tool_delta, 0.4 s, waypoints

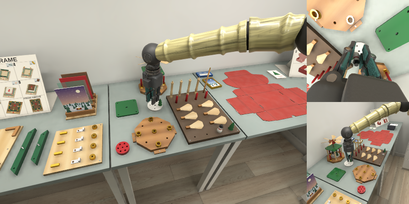R -4 481 580, 0 100 0, -77 0 64, 22. Camera 574, 0 66 75, 100 0 0

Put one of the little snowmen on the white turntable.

R498499509494500500498
